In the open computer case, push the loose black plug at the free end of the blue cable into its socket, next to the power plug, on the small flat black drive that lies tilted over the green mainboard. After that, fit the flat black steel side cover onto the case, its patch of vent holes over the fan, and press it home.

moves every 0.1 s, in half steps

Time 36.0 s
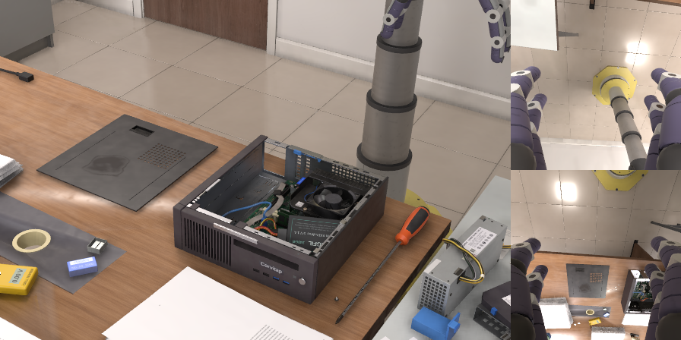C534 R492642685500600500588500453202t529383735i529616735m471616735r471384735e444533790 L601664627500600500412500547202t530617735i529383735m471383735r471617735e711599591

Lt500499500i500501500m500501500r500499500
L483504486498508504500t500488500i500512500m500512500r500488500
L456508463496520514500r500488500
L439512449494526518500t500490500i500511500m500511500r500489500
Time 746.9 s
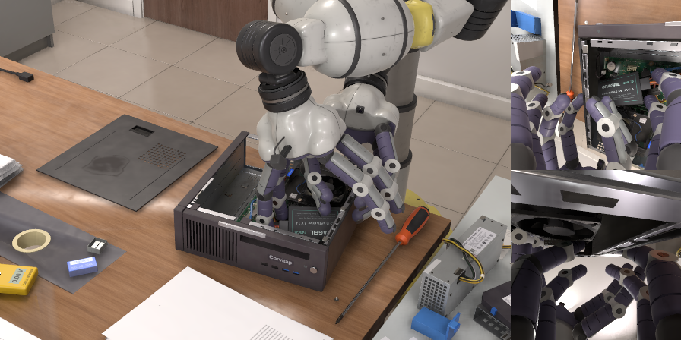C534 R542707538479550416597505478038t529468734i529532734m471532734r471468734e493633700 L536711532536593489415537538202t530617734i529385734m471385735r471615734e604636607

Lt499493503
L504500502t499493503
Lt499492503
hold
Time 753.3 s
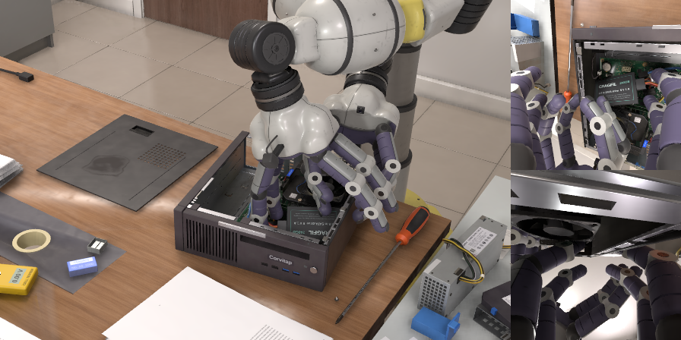C534 R542707538479550416597505478038t529468734i529532734m471533734r471468734e493633700 L533711532536593489416537538202t529617734i529385734m471384734r471615734e600634610

L501502502t500500499
Lt500499500
Rt500499500
L503502503
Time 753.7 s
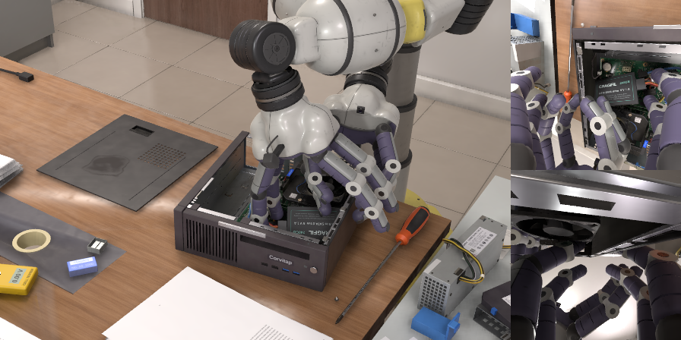C534 R542707538479550416598505478038t529468734i529532734m471533734r471468734e493633700 L534711532536593489416537538202t529616734i529385734m471384735r471615734e600635610

L504502502
Lm500501500
Rm500499500 L503502500t500499500
L503500500
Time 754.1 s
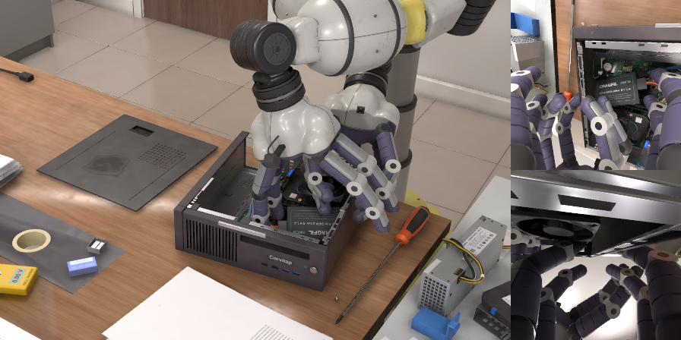C534 R542707538479550416598505478039t529467734i529532734m471533734r471468734e493633700 L534711532536593489416538538202t530616734i529385734m471385734r471615734e601635609

hold
L503500500500500500500
L503500500
L504500499
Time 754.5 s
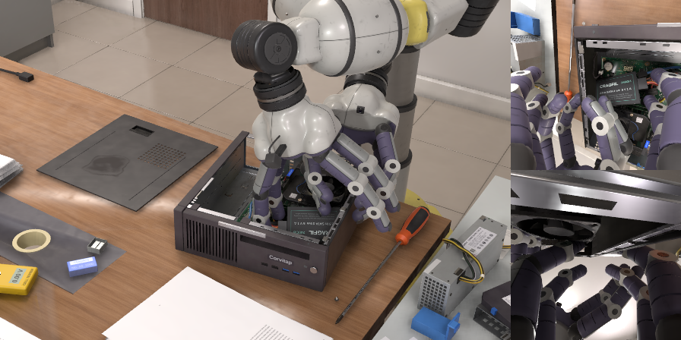C534 R542707538479550416597505478039t529467734i529532734m471532734r471468734e493633700 L535711532536593489415538538202t530616734i529385734m471385735r471615734e602635608

Lt500499501m500499500
L503500500
Rt500501500 L503500500t499499501
hold
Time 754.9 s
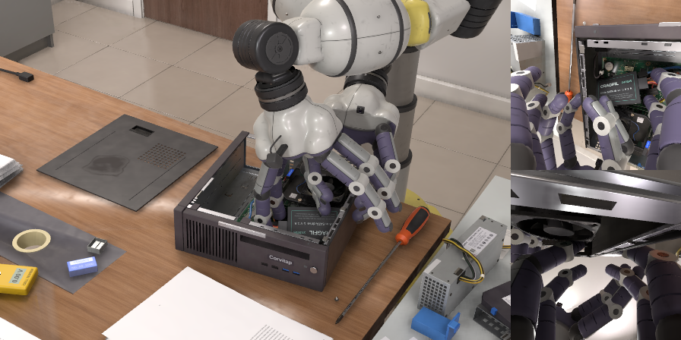C534 R542707538479550416597505478039t529467734i529532734m471532734r471468734e493633700 L535711532536593489415537538202t530616735i529385734m471384734r471615734e603636608

hold
hold
hold
L503500500t500498500
L504500499
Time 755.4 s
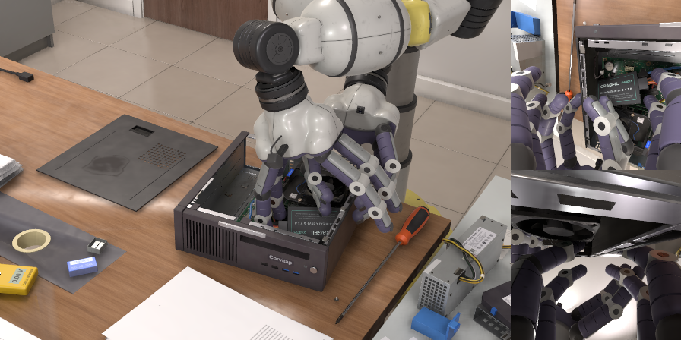C534 R542708538479550416597505478038t529468734i529532734m471532734r471468734e493633700 L535711532536593489415537538202t529616735i529385734m471384734r471615734e603636608

hold
L503500500t500497501
L503498500
L504498499
